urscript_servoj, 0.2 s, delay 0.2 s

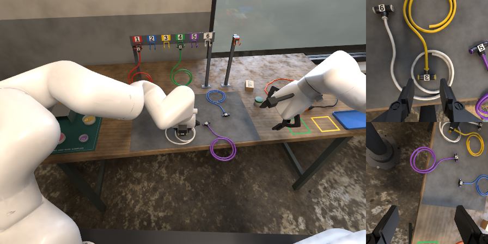R joints 18 -11 -26 127 24 62 -130, 493 -309 189, 10 43 -90, 92 31 25, 89. L joints 28 17 9 118 -28 32 59, 536 18 65, 34 1 -94, 2 -100 0, 44. Camera -22 2 704, 68 2 -73, 3 -100 0
servoj([0.3190, -0.1953, -0.4531, 2.2230, 0.4192, 1.0818, -2.2748]) # right
rq_move(0) # right
servoj([0.4816, 0.2984, 0.1500, 2.0556, -0.4865, 0.5626, 1.0251]) # left
rq_move(129) # left

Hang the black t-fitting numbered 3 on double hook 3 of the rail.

servoj([0.4837, 0.3894, 0.1243, 2.0056, -0.5194, 0.5223, 1.0464]) # left
